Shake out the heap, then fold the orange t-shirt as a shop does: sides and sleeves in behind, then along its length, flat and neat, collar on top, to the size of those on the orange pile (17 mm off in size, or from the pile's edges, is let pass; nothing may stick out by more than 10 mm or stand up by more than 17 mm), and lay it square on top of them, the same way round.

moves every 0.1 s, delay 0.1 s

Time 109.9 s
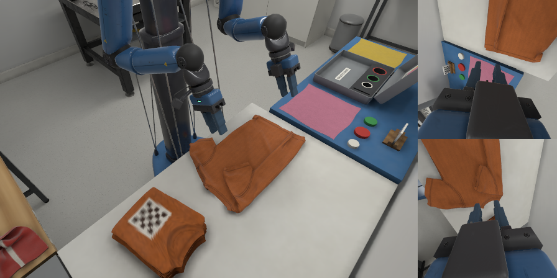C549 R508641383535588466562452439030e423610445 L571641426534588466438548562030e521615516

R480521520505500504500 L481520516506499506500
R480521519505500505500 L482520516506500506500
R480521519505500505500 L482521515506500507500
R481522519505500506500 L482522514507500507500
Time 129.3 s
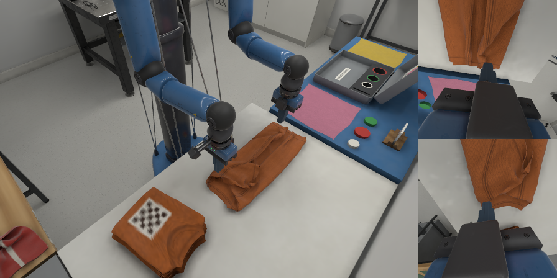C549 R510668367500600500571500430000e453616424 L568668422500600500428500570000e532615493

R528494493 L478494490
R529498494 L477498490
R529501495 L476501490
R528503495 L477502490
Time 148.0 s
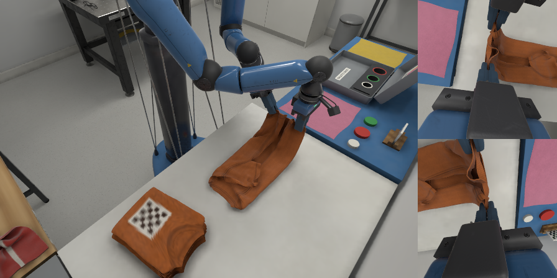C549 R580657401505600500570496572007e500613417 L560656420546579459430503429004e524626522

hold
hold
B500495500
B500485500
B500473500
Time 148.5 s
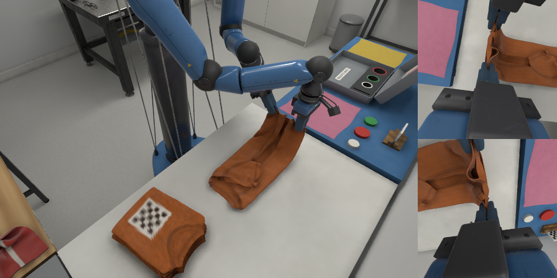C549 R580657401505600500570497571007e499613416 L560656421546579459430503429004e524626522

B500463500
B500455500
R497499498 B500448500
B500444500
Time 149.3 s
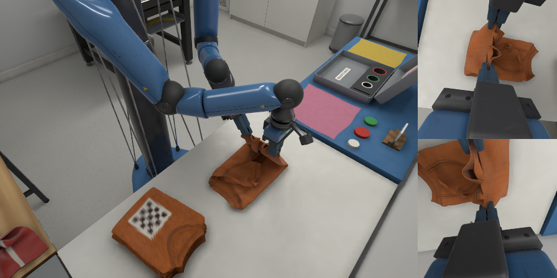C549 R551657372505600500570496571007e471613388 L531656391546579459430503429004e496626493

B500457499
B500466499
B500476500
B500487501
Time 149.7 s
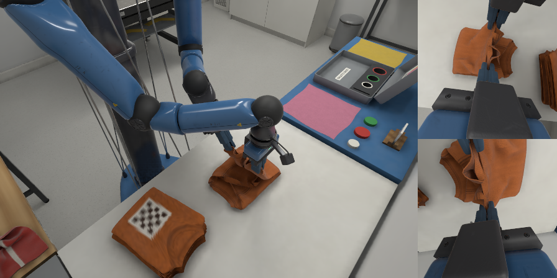C549 R536657358505600501570496571007e457613374 L517656377546579459430504429004e482626479

hold
R502500502
hold
hold
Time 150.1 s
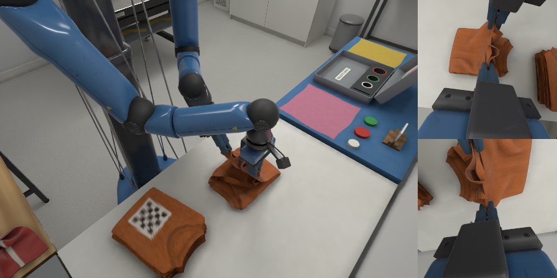C549 R535657356505600500570496571007e455613371 L516656375546579459430503429004e480626477

hold
hold
hold
hold
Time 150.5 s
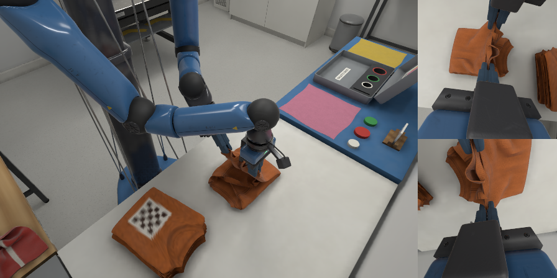C549 R535657356505600500570496571007e455613371 L516656375546579459430503429004e480626477

R499502499501500499500 L499502499501500499500
R497505497502500499500 L496505497501500498500
R494508494504500498500 L494508494502500496500
R493510492505500497500 L493510492503500495500
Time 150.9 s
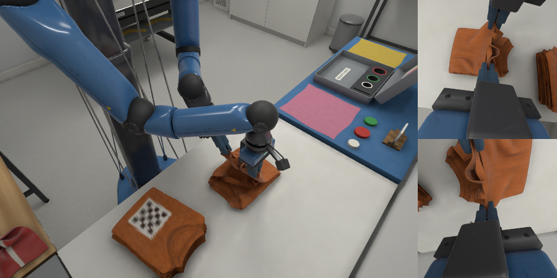C549 R534658355506600502570495571007e454614371 L515657375547578459430505429004e480626476

R493512492505500496500 L493512492504501495500
R493512493505500496500 L494512493504501495500
R493512494505500496500 L494512494504500494500
R494513494505500496500 L494513494504500494500
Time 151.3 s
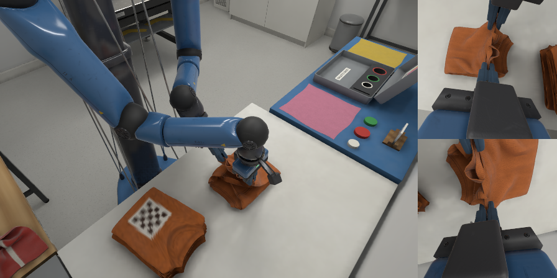C549 R531663352511599510569486571007e449617369 L512662371553577463430514430004e482627472

R494514494506500495500 L494514495505500495500
R495513495506501494500 L494513495505500495500
R495514495505501494500 L495514495506500494500
R496513496505500495500 L496513496506500494500
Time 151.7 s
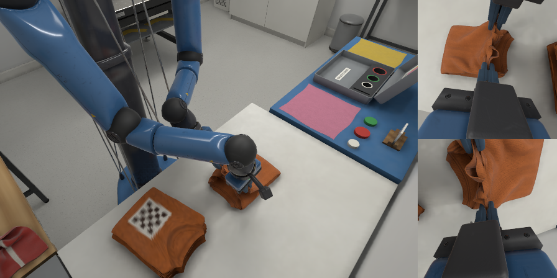C549 R529669350518597518568474569007e443619367 L510668369559574468432525431004e483628467

R497510498504499496500 L497510498504500496500
R498506498503500497500 L498506499502500498500
hold
L500500500501500500500
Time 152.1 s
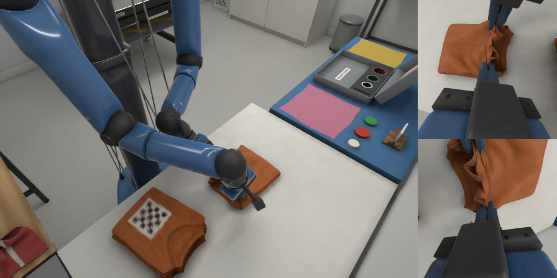C549 R527674348524594524566467567007e440620366 L508673367564572473434534433004e482628462

L500500500
hold
R500500500
R500500500500500500523 L500499500500500500526
R500499500 L500498500
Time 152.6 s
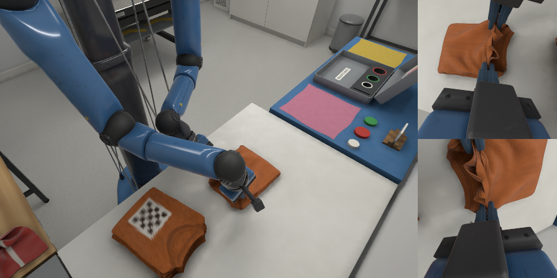C549 R527674348524594524566466567007e440620366 L508673367564572474434534433004e482628462

R500498500
hold
R499500499499500501500 L498500498499501500500
R496500497498500502500 L496500496497501502500
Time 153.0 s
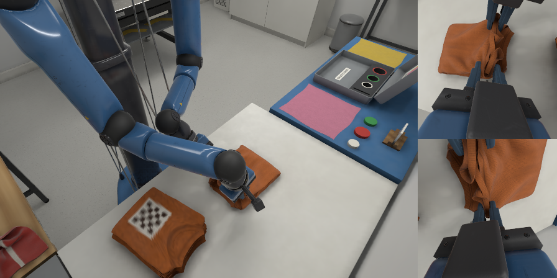C549 R527674348524594524566466567021e440620366 L508673367564572474434534433030e482628462

R494500494496500504500 L494501494496500504500
R491501491494500506500 L491501492494500506500
R489501490493500508500 L489501490493500508500
R489501490492500508500 L489500489494500508500
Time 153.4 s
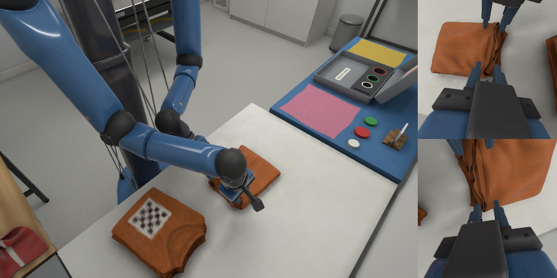C549 R525674345519596519568474568030e440620366 L505673364560574469432526432030e482628462

R491500491492500507500 L491499490494499509500
R492498492492499508500 L492498493494499510500
R495494495493500507500 L495495496495500509500
R498490498496500505500 L498491498497500507500
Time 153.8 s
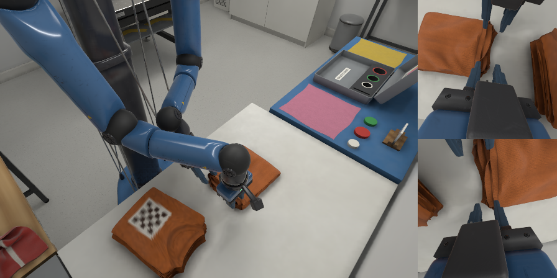C549 R520674341507600507570490571030e442619367 L501673360550578462430510429030e482628462

R500488500497500503500 L500488500498500505500
R500487501497500502500 L500487501499500503500
R500489501498500502500 L501489501499500502500
R501492500 L500492500
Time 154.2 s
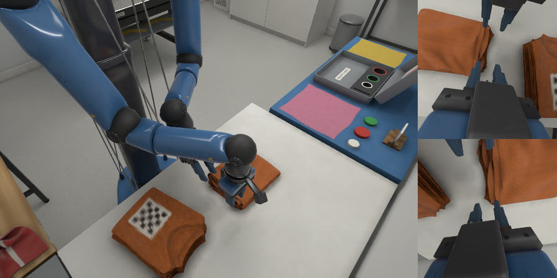C549 R520669341502600501570498571030e444619367 L501668360543580459430502429030e482628463

R501496501500500501500 L500496500
R500498501
L501500500500500501500
R500500500
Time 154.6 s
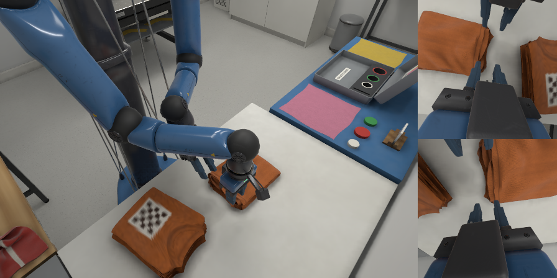C549 R520667341500600500570500571030e445618367 L501666360542581459430501429030e482628463

hold
R501501501 L500500502
R504502504 L503501506502500501500
R508503507 L506503511504500504500
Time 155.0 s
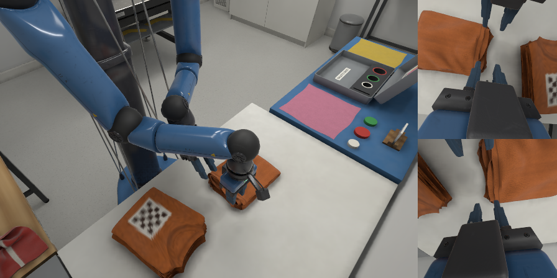C549 R520667341500600500570500571030e446618367 L501666360542581459430500429030e482628464

R511505510 L509505515505500506500
R513507510 L510507517506500507500
R512508510 L508509516508500508500
R509511508 L506512513507500506500
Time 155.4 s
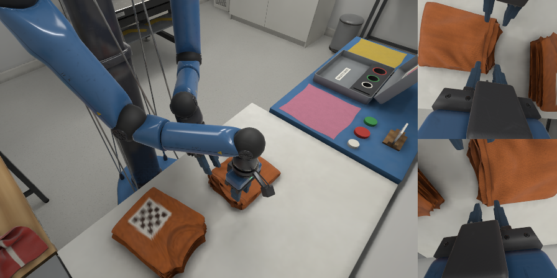C549 R525669345500600500570500571030e449616368 L505668366535587465429499429030e482628466

R506516504 L504515508504500503500
R503518502 L502518504
R501519501 L501519501
R500517501 L500517501
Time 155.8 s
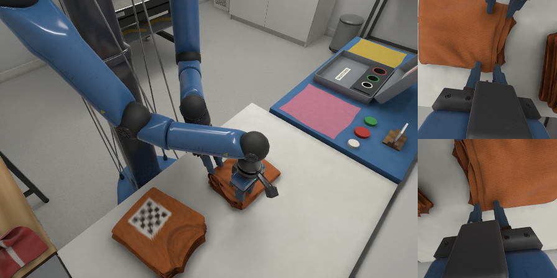C549 R528675347500600500570500571030e451615369 L507674370529591471429500429030e481628466

R500512500 L500511500500500500500
R500506500 L500505500
R500502500 L500502500
hold
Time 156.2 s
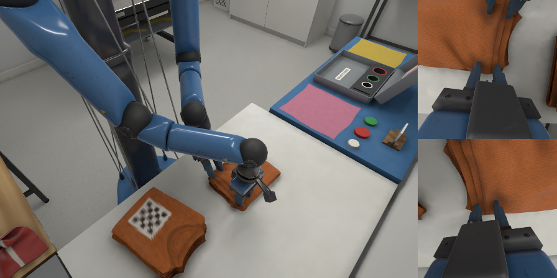C549 R528682347500600500570500571030e451615369 L507680370529591471429500429030e481628467

hold
hold
R500495500 L500495500
R500488501 L500489501
R502482502 L502483502501500501500
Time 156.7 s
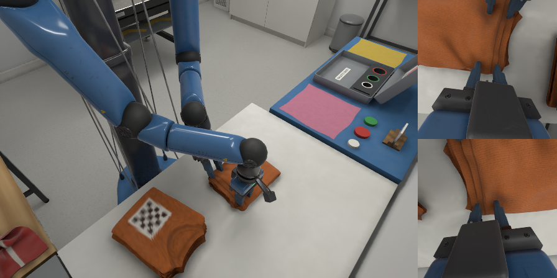C549 R528681347500600500570500571030e451615369 L507680370529591471429500429030e481628467

R506480505 L505480505
R512484510 L511484510502500502500
R517491514 L516491515503500503500
R520496516 L519496517504500504500
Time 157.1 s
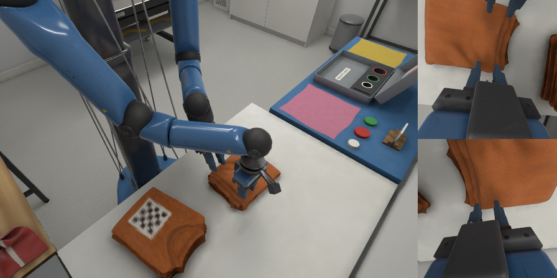C549 R531673350500600500570500571030e453614369 L509672373527592473429500429030e480628467

R521500516 L518500517504500504500
R520504516 L517505516504500504500
R517509514 L515510514504500503500
R510516509 L509517509503500502500
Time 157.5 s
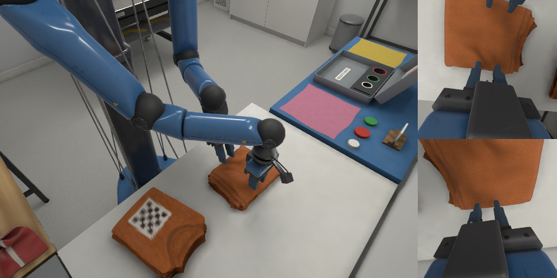C549 R540673357500600500570500571030e461609371 L517672380521595478429499429030e478628468

R504520503 L503522504
R501517501 L501518501
R500510500 L500511500
hold
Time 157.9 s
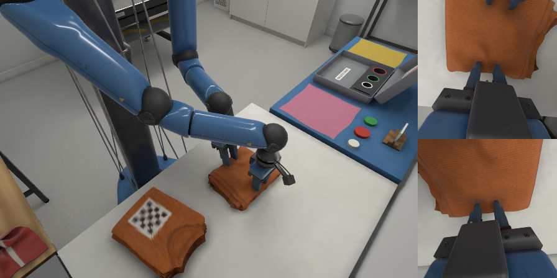C549 R543681359500600500570500571030e465606372 L520680383519596480429500429030e478627468

hold
L500501500
R500502500
hold
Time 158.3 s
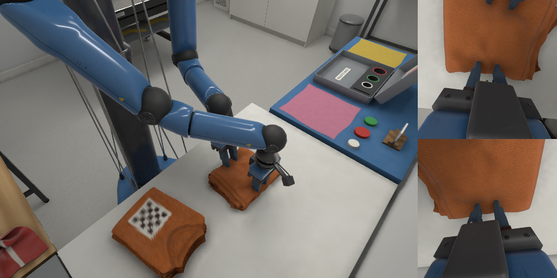C549 R543682359500600500570500571030e466605372 L520681383520596480429500429030e478627468

hold
R500494501 L500494500
R501487501 L501487501
R503480503499500500500 L504479503499500500500
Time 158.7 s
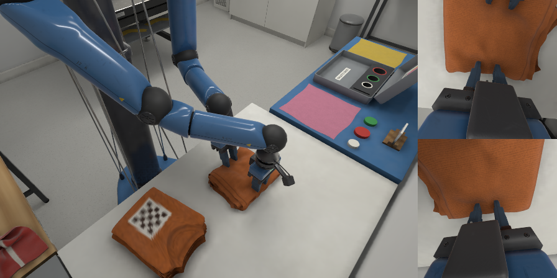C549 R543681360500600500570500571030e465606372 L520680383520596480429500429030e478627468

R504476505498500500500 L505476505
R503484504 L503484504
R501494501 L501494501
hold
